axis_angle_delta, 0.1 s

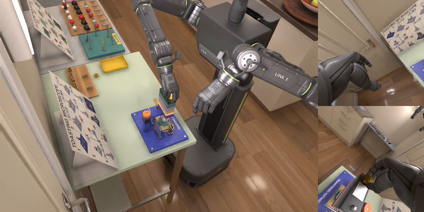R 421 72 244, 0 0 -100, 16 99 0, 14, tips 6 26 103, 19 54 106, 3 51 104, -8 35 47, -18 35 43. L 472 281 419, 0 0 -100, -100 4 0, 33, tips 13 -8 105, 12 -70 105, 5 -37 62, -9 -34 56, -18 -32 50. Base. Camera 926 606 1046, -41 -50 -76, -81 58 6

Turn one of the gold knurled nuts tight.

right position: -0.2 -0.1 -0.1; rotation: -0.10 0.39 -0.91 0.4; gripper: 0.0; thumb: 2.0 2.9 -1.4; index: -0.2 -1.9 -0.8; middle: 0.1 -1.0 -0.5; ring: 0.0 0.1 -0.1; little: 0.0 0.0 0.0
left position: 0.0 -0.1 0.0; rotation: 0.94 -0.34 -0.05 0.1; gripper: 3.3; thumb: 0.0 0.0 0.0; index: 0.0 0.0 0.0; middle: 0.0 0.0 0.0; ring: 0.0 0.0 0.0; little: 0.1 0.0 -0.1
base: 0.0 0.0 0.0
